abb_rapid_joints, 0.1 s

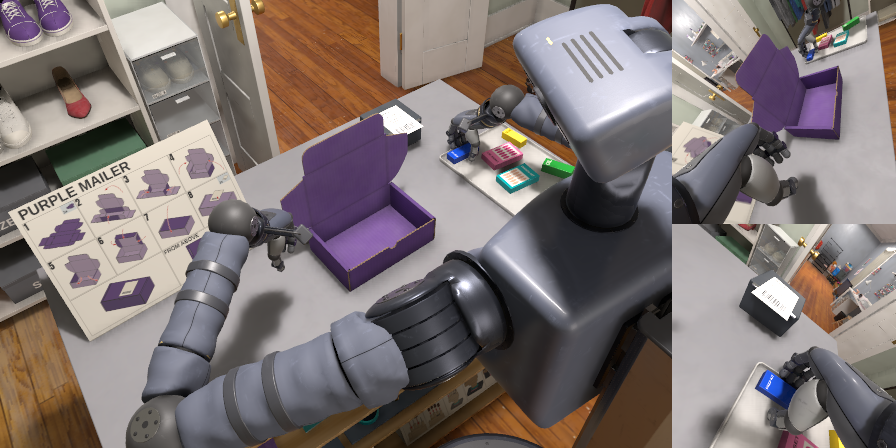R joints 37 40 -37 79 39 -58 20, 642 -327 28, 0 0 -100, 100 3 0, 47, tips 15 16 124, 21 78 125, 4 77 125, -13 77 122, -27 79 109. L joints 39 68 -39 121 76 -63 -1, 464 243 173, 0 0 -100, -71 70 0, 29, tips 15 -25 125, 21 -69 125, 4 -68 125, -12 -69 122, -28 -71 110. Torso joints 777. Base. Camera -218 448 988, 62 -29 -73, -50 -86 -8
T_ROB_R: MoveAbsJ [37.0,40.4,-36.7,78.6,39.0,-57.6,20.0], vmax, fine, tool0;
T_ROB_R: g_MoveTo 46.6;
T_ROB_R: Set_thumb [15.0,16.1,124.5];
T_ROB_R: Set_index [21.2,78.4,125.4];
T_ROB_R: Set_middle [4.0,76.8,125.3];
T_ROB_R: Set_ring [-12.7,77.3,122.0];
T_ROB_R: Set_little [-27.1,79.2,109.3];
T_ROB_L: MoveAbsJ [38.6,67.8,-39.4,121.2,76.3,-63.0,-0.8], vmax, fine, tool0;
T_ROB_L: g_MoveTo 28.6;
T_ROB_L: Set_thumb [15.2,-25.0,124.5];
T_ROB_L: Set_index [21.0,-68.7,125.3];
T_ROB_L: Set_middle [4.3,-68.5,125.3];
T_ROB_L: Set_ring [-12.2,-69.4,122.0];
T_ROB_L: Set_little [-27.9,-71.1,109.7];
Set_torso [776.8];
Set_base [0.0,0.0,0.0];

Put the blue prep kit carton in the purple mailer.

T_ROB_R: MoveAbsJ [36.0,40.9,-36.7,79.6,38.9,-57.5,20.5], vmax, fine, tool0;
T_ROB_R: g_MoveTo 33.2;
T_ROB_R: Set_thumb [16.0,27.1,122.5];
T_ROB_R: Set_index [21.2,71.4,124.4];
T_ROB_R: Set_middle [4.1,73.8,124.3];
T_ROB_R: Set_ring [-12.7,72.4,122.1];
T_ROB_R: Set_little [-27.1,74.2,109.3];
T_ROB_L: MoveAbsJ [38.7,67.6,-39.5,121.1,76.3,-63.1,-0.8], vmax, fine, tool0;
T_ROB_L: g_MoveTo 28.7;
T_ROB_L: Set_thumb [15.4,-25.0,124.5];
T_ROB_L: Set_index [21.0,-68.6,125.3];
T_ROB_L: Set_middle [4.3,-68.3,125.3];
T_ROB_L: Set_ring [-12.2,-69.5,122.0];
Set_base [-0.1,0.0,0.0];
